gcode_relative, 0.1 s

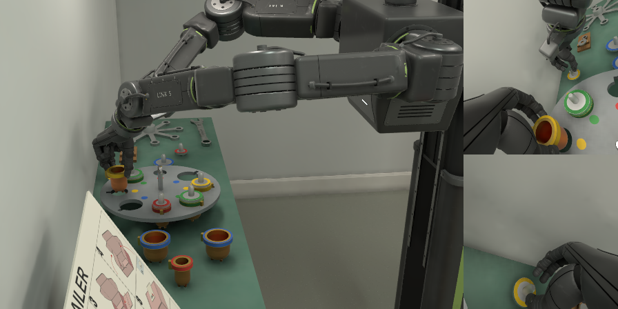R 640 -176 825, 0 0 -100, 89 -46 0, 23, tips 13 22 104, 20 57 105, 5 57 105, -9 34 55, -18 32 50. L 621 1 893, 0 1 -100, -69 72 0, 37, tips 13 -14 104, 20 -64 105, 5 -65 105, -8 -36 47, -18 -35 43. Base. Camera 539 1175 1419, -12 -91 -39, -99 13 1

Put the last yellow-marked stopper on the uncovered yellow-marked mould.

T1 G91 G1 X0.3 Y0.0 Z-5.4 A0.0 B0.0 C0.0 S15.7
T1 M100 (thumb) 0.0 1.2 0.0
T1 M100 (index) 0.0 -2.8 0.0
T1 M100 (middle) 0.0 -2.1 0.0
T2 G91 G1 X-0.1 Y0.0 Z-7.8 A0.0 B0.0 C0.0 S22.2
